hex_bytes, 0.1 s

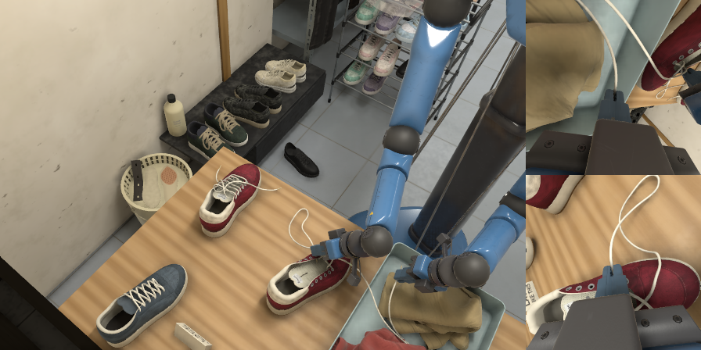R 171 1147 578, -54 79 29, 81 38 44, 3. L 387 1130 495, -43 85 30, -79 -52 34, 3. Base. Camera 2039, 1 81 59, 100 -2 0

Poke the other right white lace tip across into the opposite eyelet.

800800800800800800DD1800800800800800800FF6800800800
